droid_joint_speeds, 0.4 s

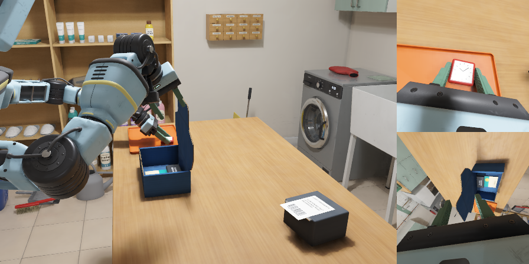R joints 107 19 -49 83 70 -91 -42, 622 -59 305, 42 43 -80, -88 -1 -48, 56. L joints 87 63 -77 80 -111 31 16, 664 449 21, 73 -12 -67, -15 -99 2, 53. Torso joints 437. Base. Camera 510 -982 573, 19 92 -34, 98 -20 0

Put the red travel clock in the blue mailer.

[0.00, 0.00, 0.00, 0.00, 0.00, 0.00, 0.00, 0.50, 0.17, 0.09, 0.10, 0.16, 0.06, 0.27, 0.00, 0.60, 0.000, 0.000, 0.000, 0.000]
